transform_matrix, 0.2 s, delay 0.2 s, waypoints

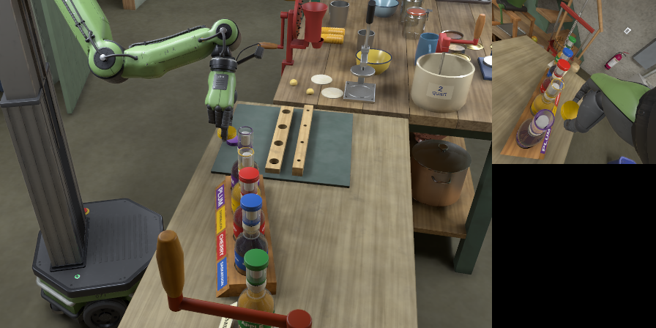R 449 -530 247, 0 0 -100, -33 -94 0, 25, tips 16 20 124, 15 75 126, 6 45 63, -10 42 57. Base. Camera 306 -1609 941, 14 79 -59, 98 -18 -1
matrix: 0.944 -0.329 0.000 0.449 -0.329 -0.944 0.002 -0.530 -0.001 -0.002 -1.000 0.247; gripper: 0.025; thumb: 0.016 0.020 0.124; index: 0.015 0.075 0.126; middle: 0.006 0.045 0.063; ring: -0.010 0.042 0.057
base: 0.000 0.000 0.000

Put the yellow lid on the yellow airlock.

matrix: 0.965 -0.262 -0.002 0.468 -0.262 -0.965 0.001 -0.572 -0.002 -0.001 -1.000 0.272; gripper: 0.010; thumb: 0.016 0.035 0.121; index: 0.017 0.059 0.123; ring: -0.010 0.042 0.056
base: 0.000 0.000 0.001
